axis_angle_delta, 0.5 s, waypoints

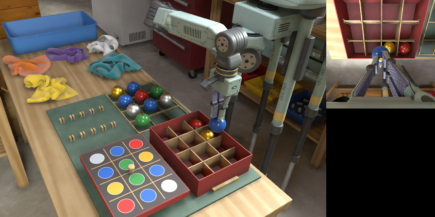R 496 187 170, 0 -1 -100, 1 -100 1, 8. Base. Camera 1076 776 751, -43 -69 -58, -86 52 2

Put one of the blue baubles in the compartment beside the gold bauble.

position: 0.0 3.1 -8.2; rotation: 0.95 -0.30 -0.10 0.5; gripper: 0.8
base: 0.0 0.0 0.0
